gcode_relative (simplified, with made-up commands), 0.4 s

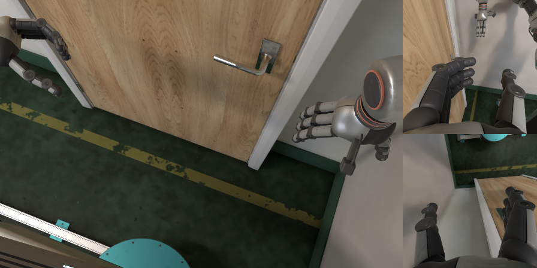R 477 -326 1196, 0 0 -100, 0 100 0, 126, tips 0 -75 145, 23 74 147, 0 74 147, -23 74 147. L 450 207 1214, 23 -97 -9, -97 -22 -13, 57, tips 0 76 145, 23 1 140, 0 1 140, -23 1 140. Camera 186 -166 1913, 28 10 -95, 36 -93 0

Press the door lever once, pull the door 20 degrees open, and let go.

T2 G91 G1 X29.4 Y-63.7 Z-20.7 A13.1 B-1.8 C3.6 S54.1
